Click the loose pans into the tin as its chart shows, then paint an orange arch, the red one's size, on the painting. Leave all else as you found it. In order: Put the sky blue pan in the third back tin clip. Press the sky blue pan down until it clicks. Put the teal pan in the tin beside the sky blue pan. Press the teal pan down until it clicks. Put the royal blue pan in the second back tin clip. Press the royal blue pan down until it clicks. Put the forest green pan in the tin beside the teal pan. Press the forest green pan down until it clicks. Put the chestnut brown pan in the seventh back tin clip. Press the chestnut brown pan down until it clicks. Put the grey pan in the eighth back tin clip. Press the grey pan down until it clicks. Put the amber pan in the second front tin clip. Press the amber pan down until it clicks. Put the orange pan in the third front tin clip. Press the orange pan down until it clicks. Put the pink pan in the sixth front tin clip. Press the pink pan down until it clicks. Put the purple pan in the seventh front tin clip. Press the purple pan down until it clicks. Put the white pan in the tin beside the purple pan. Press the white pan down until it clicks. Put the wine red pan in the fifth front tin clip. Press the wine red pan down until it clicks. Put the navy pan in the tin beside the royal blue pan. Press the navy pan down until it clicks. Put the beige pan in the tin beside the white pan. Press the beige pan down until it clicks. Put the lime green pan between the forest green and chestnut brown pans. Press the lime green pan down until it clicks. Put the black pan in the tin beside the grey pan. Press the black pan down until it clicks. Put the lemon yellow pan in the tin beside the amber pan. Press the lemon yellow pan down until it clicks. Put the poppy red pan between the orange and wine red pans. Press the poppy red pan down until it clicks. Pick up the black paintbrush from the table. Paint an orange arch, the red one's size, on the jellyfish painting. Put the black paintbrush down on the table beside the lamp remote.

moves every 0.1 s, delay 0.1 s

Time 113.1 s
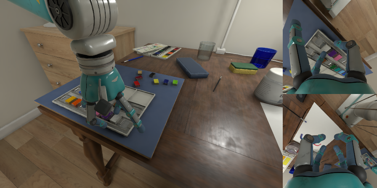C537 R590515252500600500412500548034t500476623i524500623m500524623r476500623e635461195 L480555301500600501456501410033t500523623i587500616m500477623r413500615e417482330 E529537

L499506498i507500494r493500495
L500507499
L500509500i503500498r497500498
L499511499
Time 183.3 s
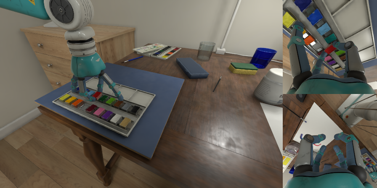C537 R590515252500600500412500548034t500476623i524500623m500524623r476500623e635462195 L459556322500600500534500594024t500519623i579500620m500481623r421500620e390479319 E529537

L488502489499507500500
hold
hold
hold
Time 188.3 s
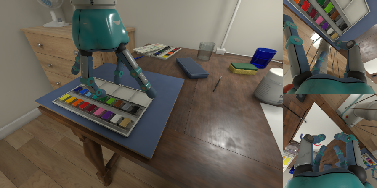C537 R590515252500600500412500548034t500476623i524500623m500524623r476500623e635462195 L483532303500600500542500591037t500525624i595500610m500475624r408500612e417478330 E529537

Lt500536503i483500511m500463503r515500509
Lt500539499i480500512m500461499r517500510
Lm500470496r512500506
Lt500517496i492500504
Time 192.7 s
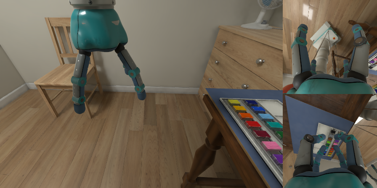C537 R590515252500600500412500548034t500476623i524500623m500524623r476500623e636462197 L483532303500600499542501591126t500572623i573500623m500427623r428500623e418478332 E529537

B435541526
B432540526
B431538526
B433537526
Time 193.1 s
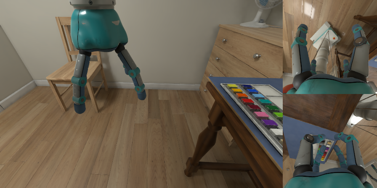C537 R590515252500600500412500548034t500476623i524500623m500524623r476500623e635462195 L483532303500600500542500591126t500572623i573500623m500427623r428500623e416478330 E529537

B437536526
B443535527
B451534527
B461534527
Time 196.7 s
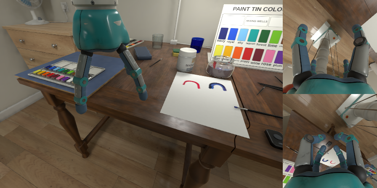C537 R591515251500600500412500548034t500476623i524500623m500524623r476500623e635462194 L483532303500600500543500590126t500572623i573500623m500427623r428500623e417478331 E529537

B501479437
B500476439
B501474440
B502472440
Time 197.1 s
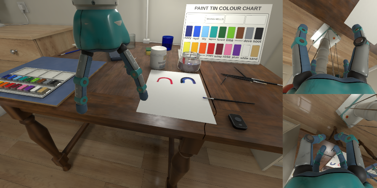C537 R591515251500600500412500548034t500476623i524500623m500524623r476500623e635462195 L483532303500600500543500590126t500572623i573500623m500427623r428500623e418479331 E529537

B503471446
B504469454
B505468462
R500499501 B505466474
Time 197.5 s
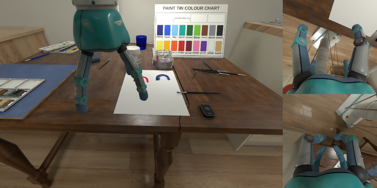C537 R591515251500600500412500548034t500476623i524500623m500524623r476500623e635462194 L483532303500600500543500590126t500572623i573500623m500427623r428500623e418479331 E529537

R500499501 L499499500 B504465482
B504464483
B503464482
B503463492
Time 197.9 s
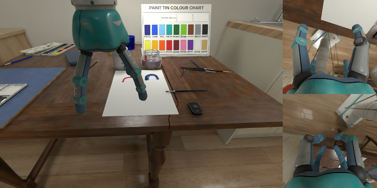C537 R591515251500600500412500548034t500476623i524500623m500524623r476500623e635462195 L483532303500600500543500590126t500572623i573500623m500427623r428500623e417478331 E529537

hold
L499499499
hold
hold
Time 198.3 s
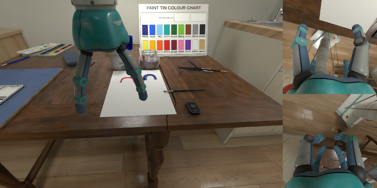C537 R591515251500600500412500548034t500476623i524500623m500524623r476500623e635462195 L483532303500600500543500590126t500572623i573500623m500427623r428500623e417478331 E529537

hold
B500500500 E495497
E479491
E463485
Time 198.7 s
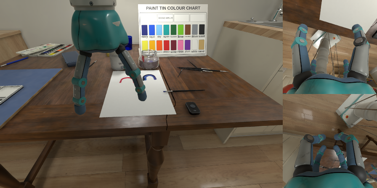C536 R590515254500600500411500546034t500476623i524500623m500524623r476500623e636462198 L481533302500600499541501591126t500572623i573500623m500427623r428500623e415479328 E528536

E460485
hold
hold
hold
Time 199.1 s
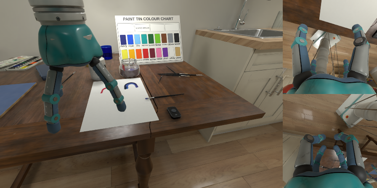C533 R586517265500600500406500534034t500476623i524500623m500524623r476500623e639463216 L472534298500600499528501596126t500572623i573500623m500427623r428500623e402480315 E520533

hold
hold
hold
hold
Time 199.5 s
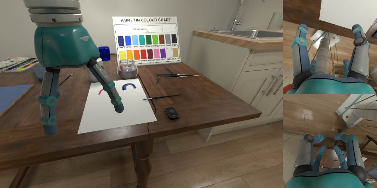C533 R586517265500600500406500533034t500476623i524500623m500524623r476500623e639463216 L471534298500600499527501596126t500572623i573500623m500427623r428500623e402480315 E520533

L510502508500501500500t500492500i493500500m500507500r507500500
L522506519501503500500t500487500i488500500m500512500r512500500
L532509528501505500500t500488500i489500500m500512500r512500500
L538511533501506500500t500491500i490500499m500511500r511500500
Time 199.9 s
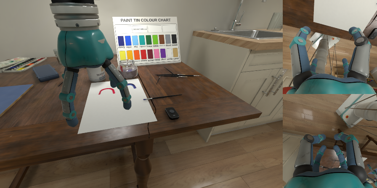C533 R586517265500600500406500533034t500476623i524500623m500524623r476500623e639463216 L478536304500600500530500595113t500563623i564500624m500436623r437500624e406481316 E520533

L541512536501506500500t500494500i490500500m500511500r511500500
L542512536501506500500t500495500i489500500m500511500r511500500
L541512536501505500500t500496500i489500500m500511500r511500500
L541511536501505499500t500494500i489500500m500511500r511500500
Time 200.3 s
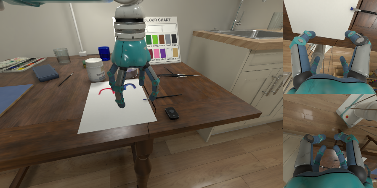C533 R586517265500600500406500533034t500476623i524500623m500524623r476500623e639463216 L497542322499600500539501592090t500554623i550500624m500450623r451500623e426485320 E520533

L541511536501506499500t500493500i489500500m500512500r511500500
L541511537501506500500t500492500i488500500m500512500r512500500
L542512537501506500500t500492500i488500500m500512500r512500500
L541511535501506500500t500492500i488500500m500512500r512500500
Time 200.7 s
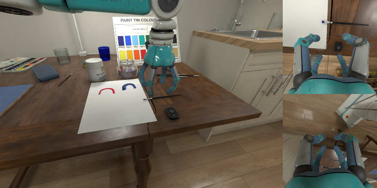C533 R586517265500600500406500533034t500476623i524500623m500524623r476500623e639463216 L515548338499600499547501588068t500545623i537500624m500463623r464500624e447487318 E520533

L532508528501505499500t500489500i487500500m500513500r513500500
L522504519501503499500t500488500i488500500m500511500r511500500
L511501510t500488500i494500500m500506500r506500500
Lt500488500i495500500m500504500r504500500
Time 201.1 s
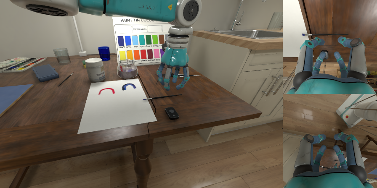C533 R586517265500600500406500533034t500476623i524500623m500524623r476500623e639463216 L525551346500600499551501586045t500534623i525500624m500475624r475500624e461487314 E520533

Lt500498500i495500499m500504499r505500499
L499499499501500500500t500496498i490500496m500510496r510500496
Lt500497500i499500500m500501500r501500500
L499501500t500494498i495500498m500505498r505500498
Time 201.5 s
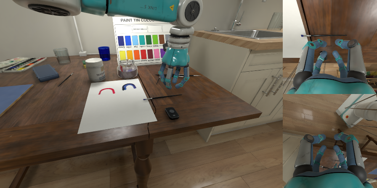C533 R586517265500600500406500533034t500476623i524500623m500524623r476500623e639463216 L525551347500600500551500586031t500526623i518500622m500482622r482500622e462487314 E520533

L496513504500499500500t500490496i489500495m500510495r510500495
L494525507500498500500t500500501i501500500m500499500r498500500
L495527506t500497500i496500499m500504499r503500499
L497523503t500503503i509500504m500491504r491500504
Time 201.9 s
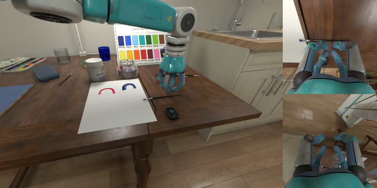C533 R586517265500600500406500533034t500476623i524500623m500524623r476500623e639463216 L523560349500600500550500587022t500521622i515500621m500485620r485500621e463491312 E520533

L498515501
L499509499
L500504499
hold
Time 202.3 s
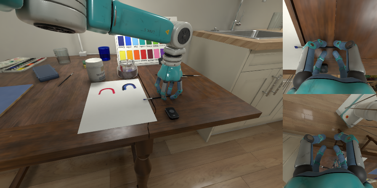C533 R586517265500600500406500533034t500476623i524500623m500524623r476500623e639463217 L523565350500600500550500587029t500522623i520500623m500480623r480500623e465493310 E520533

hold
Lt500495500i496500500m500503501r503500501
Li495500500m500504500r504500500
Lt500494500r505500500
Lt500494500i495500500m500505500r505500500
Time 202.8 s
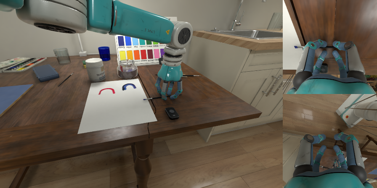C533 R586517265500600500406500533034t500476623i524500623m500524623r476500623e639463217 L523565349500600500550500587023t500518623i518500623m500482623r482500623e465493310 E520533

Lt500495500i495500500m500505500r505500500
Lt500494500i495500500r505500500
Lt500494500i495500500m500505500r505500500
Lt500494500i495500500m500505500r505500500
